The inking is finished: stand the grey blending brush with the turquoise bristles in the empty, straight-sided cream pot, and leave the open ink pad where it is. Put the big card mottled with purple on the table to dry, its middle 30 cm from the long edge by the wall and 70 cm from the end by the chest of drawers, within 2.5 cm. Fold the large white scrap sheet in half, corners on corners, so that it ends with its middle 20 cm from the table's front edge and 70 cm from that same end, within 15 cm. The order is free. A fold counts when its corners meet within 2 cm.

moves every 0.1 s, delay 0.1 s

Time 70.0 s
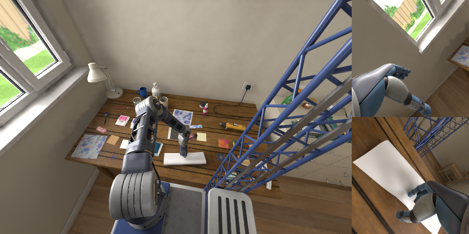C551 R518735359502596527495527404027t513512604i513567605m505537562r492534555e470617360 L368591279500600500599500483080t513510603i518411604m503411605r489410602e445522213

R499502494509493500500t500506500i500492500m500500497r500500497
R499502495507494500500t500507499i500493499
R500501496504497500500t500506499i500495499m500500497
R500501497t500506499i500495499m500500497r500500498
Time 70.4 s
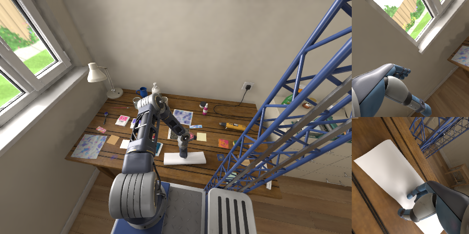C551 R517735357500593536503536407017t513518604i513558605m505537560r492534553e474612360 L368591279500600500599500483080t513510603i518411604m503411605r489410602e445522213

R501501497500500501500t500503500i500497500r500500498
R501501497t500501501i500499501m500500504r500500504
R501500497t500499501i500501501r500500504
R501501497499500500500t500505499i500497499m500500502r500500502
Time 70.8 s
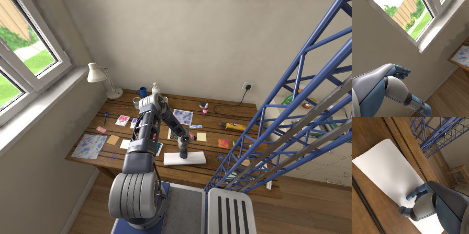C551 R517735356499593536503536407011t513522604i513554604m506536560r492534553e475612360 L368591279500600500599500483080t513510603i518411604m503411605r489410602e445522213

R501501497i500497499m500500498r500500498
R500501497499500500500t500506499i500496500
R501501497t500502501i500501502m500500502r500500502
R501501497i500500501
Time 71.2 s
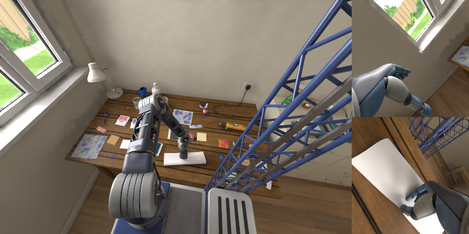C551 R517736355499594535503535406004t513527603i513550604m506536559r492534553e475612360 L368591278500600500599500483080t513510603i518411604m503411605r489410602e445522213

R501501498498500500500t500501501i500499501r500500502
R500501500493500500500t500500501i500503501
R500501502487500500500t500505499i500499500m500500499r500500499
R500501503484500500500t500501500i499504501m499500500r500499500
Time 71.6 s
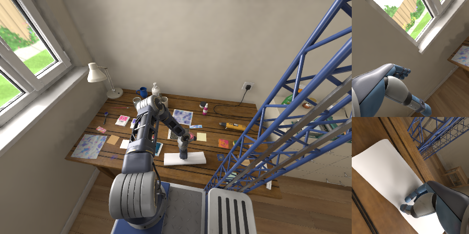C551 R517736355499596528503528404002t513528605i514547604m506536562r492534555e472615360 L368591278500600500599500483080t513510603i518411604m503411605r489410602e445522213

R501501504484500499500r500500501
R501501503484500499500i499505502m500500501r500500501
R500502502484500500500i499505502
R500502501484500500500i499505502
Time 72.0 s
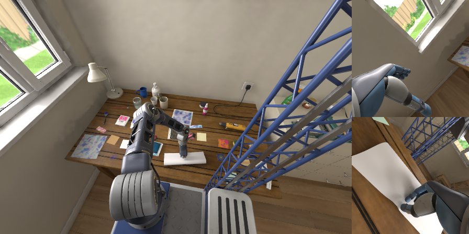C551 R518737356500600501503501400001t513529604i513548605m505536562r492534556e466629358 L368591278500600500599500483080t513510603i518411604m503411605r489410602e445522213

R500502501484500499500i499505501
R500503501484500499500
R500503500483500500500t500498500i500502500
R501503500483501500500i500499500
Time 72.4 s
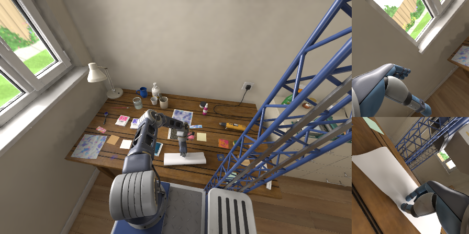C551 R517736356501597477503477403002t513530604i513552606m505536563r492534556e470639355 L368591278500600500599500483080t513510603i518411604m503411605r489410602e445522213

R500503500485501500500
R500502498490500500500
Rt499495502
Rt499495502
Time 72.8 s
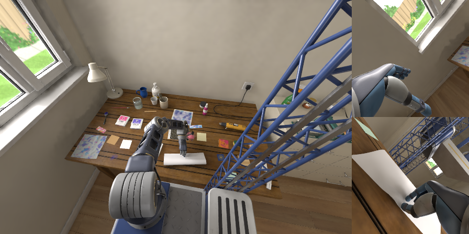C551 R517736356501593463503463407000t513531603i513551606m505536563r492534556e476647352 L368591278500600500599500483080t513510603i518411604m503411605r489410602e445522213

R500502499500500500500t499494502i500499499
hold
Rt500493502
R500502498t500492502
hold
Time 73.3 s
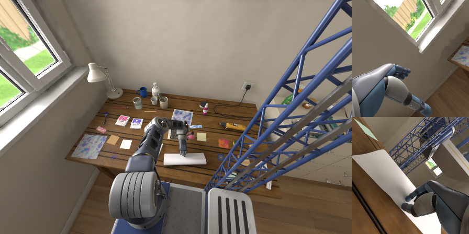C551 R518736356502593463503463407000t513531604i513550605m505536563r492534556e476647352 L368591279500600500599500483080t513510603i518411604m503411605r489410602e445522213

Rt500491502
Rt500489502i500502501
R500503498t500487502i500503501
R500502496501500500500t500488502i500501500
R500502495502500500500t500483501i499504499
R500502495502500501500t500485501i499502500
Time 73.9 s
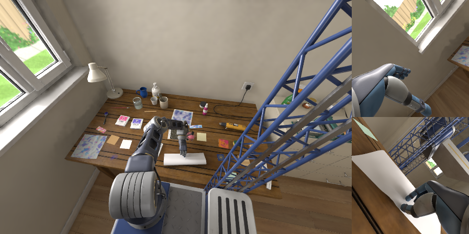C551 R518736355502593464503464407003t512528604i513551605m505536563r492534556e475646353 L368591279500600500599500483080t513510603i518411604m503411605r489410602e445522213

R500502495502500501500t500480500i499506500
R500502495502500500500t500483501i500503500
R500502495502500500500t501479500i500507500
R500502496502500500500t501482501i500503500
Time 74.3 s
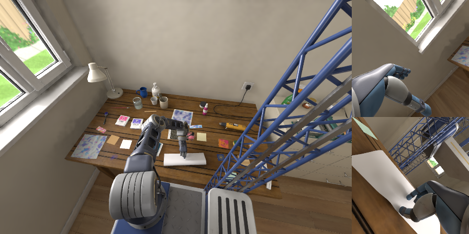C551 R518735354502594466503466406013t512521603i513556605m505536563r492534556e473644354 L368591279500600500599500483080t513510603i518411604m503411605r489410602e445522213

R500502496503500501500t501478500i500507500
R500502496504500501500t501479500
R500503496505500500500t501477499i500506500
R500504496505500500500t501478498i500505500
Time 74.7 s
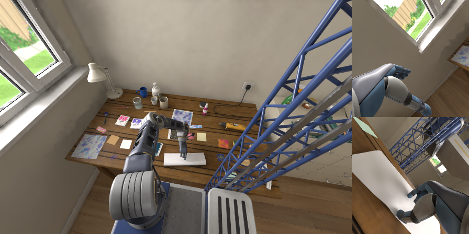C551 R518735352501596472503472404027t513511604i513564605m505536563r492534556e469639355 L368591279500600500599500483080t513510603i518411604m503411605r489410602e445522213

R500504496505500501500t501478498i500505500
R500504496505500501500t502479497i500506500
R499505495505500500500t502483497i500505500
R499505496505500500500t501487498
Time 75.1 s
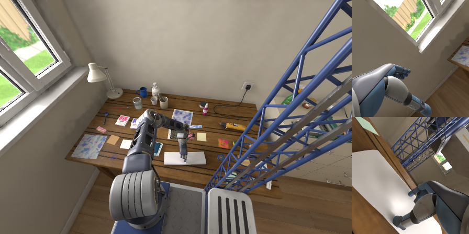C551 R518735350501598481503481402045t514496603i513570605m505536563r492534556e467635356 L368591279500600500599500483080t513510603i518411604m503411605r489410602e445522213

R500504497503500500500t499500501i500497500m500500499r500500499
Rt499507502
Rt499509502
Rt499509502m500500499r500500499
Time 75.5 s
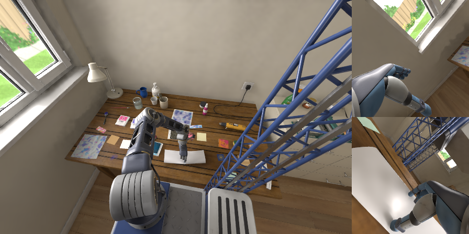C551 R518735350501599485503485401046t513494603i513568605m505536562r492534555e466633357 L368591279500600500599500483080t513510603i518411604m503411605r489410602e445522213

hold
hold
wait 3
R499503496501500501500
R499504495503500501500i500502500
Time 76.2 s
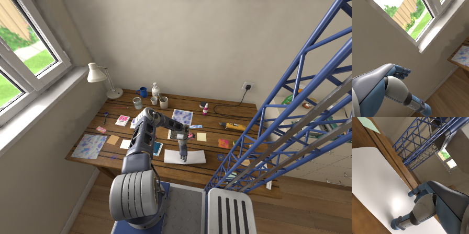C551 R518735350502599485503485401045t513495604i513568605m505537561r492534554e466633357 L368591279500600500599500483080t513510603i518411604m503411605r489410602e445522213

R500504495503500500500t500507500i500505500m500500501r500500501
R500504496503500500500t500507500i500507500
R500504497503500501500t500508500
R500504497503500501500t500508501m500500501
